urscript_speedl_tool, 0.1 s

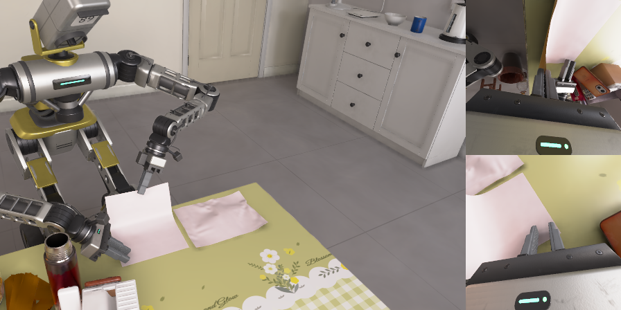R -241 830 798, 74 67 10, 14 -1 -99, 22. L -226 729 972, -29 85 -44, 44 -29 -85, 1. Camera 846, 4 51 86, 100 -8 0

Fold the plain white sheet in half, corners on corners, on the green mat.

speedl(in_tool([-0.004, -0.042, -0.019, 0.00, 0.00, 0.00]), a=5) # right
rq_move(204) # right
speedl(in_tool([-0.013, 0.094, -0.005, 0.65, 0.04, -0.33]), a=5) # left
rq_move(255) # left
